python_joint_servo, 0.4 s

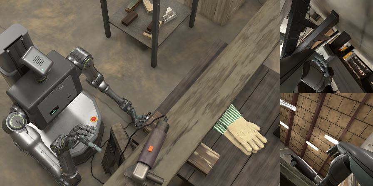R joints 57 12 138 6 -51 0, 586 -116 1064, 94 24 22, -28 21 94, 114, tips 18 -13 147, 25 124 148, 5 125 149, -15 125 145, -33 123 122. L joints -10 13 57 -11 61 -72, 482 412 187, 88 42 24, -41 91 -9, 28, tips 18 -35 147, 26 -80 149, 5 -81 149, -15 -76 145, -33 -78 130. Torso joints 280. Camera 1096 -414 2484, -31 37 -87, 78 63 -1
right.servo_j([0.993, 0.202, 2.402, 0.101, -0.893, 0.001])
right.gripper.move(0.114)
right.move_thumb(0.018, -0.013, 0.147)
right.move_index(0.025, 0.124, 0.148)
right.move_middle(0.005, 0.125, 0.149)
right.move_ring(-0.015, 0.125, 0.145)
right.move_little(-0.033, 0.123, 0.122)
left.servo_j([-0.172, 0.231, 0.986, -0.184, 1.060, -1.264])
left.gripper.move(0.028)
left.move_thumb(0.018, -0.035, 0.147)
left.move_index(0.026, -0.080, 0.149)
left.move_middle(0.005, -0.081, 0.149)
left.move_ring(-0.015, -0.076, 0.145)
left.move_little(-0.033, -0.078, 0.130)
torso.move(0.280)

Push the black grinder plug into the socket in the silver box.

left.servo_j([-0.107, 0.248, 0.881, -0.420, 1.328, -1.288])
left.gripper.move(0.012)
left.move_thumb(0.021, -0.071, 0.133)
left.move_index(0.024, -0.055, 0.140)
left.move_middle(0.005, -0.067, 0.143)
